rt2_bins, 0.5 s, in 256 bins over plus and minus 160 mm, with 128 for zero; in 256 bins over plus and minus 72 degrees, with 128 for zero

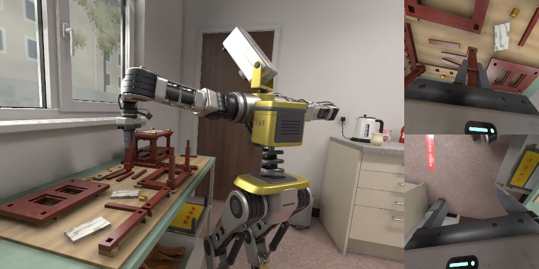R 300 -340 245, 0 0 -100, 20 98 0, 110. L 255 518 187, 1 1 -100, -79 61 0, 19. Base. Camera -620 567 357, 90 -41 -13, -40 -91 5

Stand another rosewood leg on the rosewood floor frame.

0 128 128 128 128 128 128 0 97 89 108 128 128 128 254 128 128 128
